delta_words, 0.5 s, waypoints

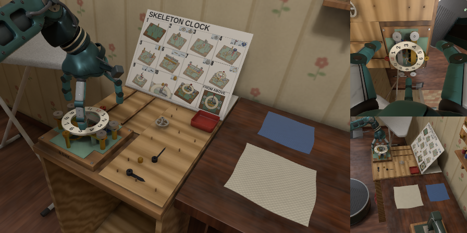R -176 371 539, 1 100 0, -86 1 -52, 131, tips 0 -74 153, 64 37 153, -64 37 153. Base. Camera 1263, 5 58 81, 100 -9 0

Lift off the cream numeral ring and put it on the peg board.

R left 24 down 8 away 21 tipaway 0 open 1t500500500i500500500m500500500 B500500501
